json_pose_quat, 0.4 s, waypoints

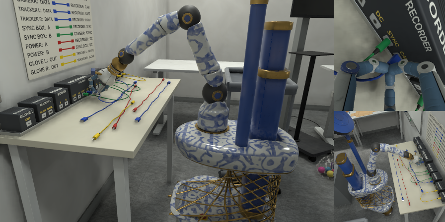R 644 16 832, 70 3 -71, 35 -89 30, 0, tips 0 -9 133, 5 3 131, -8 6 134. Base. Camera 74 1070 1156, 18 -92 -35, -98 -19 1
{"arm": {"position": [0.644, 0.016, 0.832], "rotation": [0.074, 0.897, 0.225, 0.373], "gripper": 0.000, "thumb": [0.000, -0.009, 0.133], "index": [0.005, 0.003, 0.131], "middle": [-0.008, 0.006, 0.134]}, "base": [0.000, 0.000, 0.000]}

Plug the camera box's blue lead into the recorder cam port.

{"arm": {"position": [0.643, 0.016, 0.832], "gripper": 0.019, "thumb": [0.000, -0.019, 0.133], "index": [0.016, 0.009, 0.132], "middle": [-0.017, 0.010, 0.132]}}
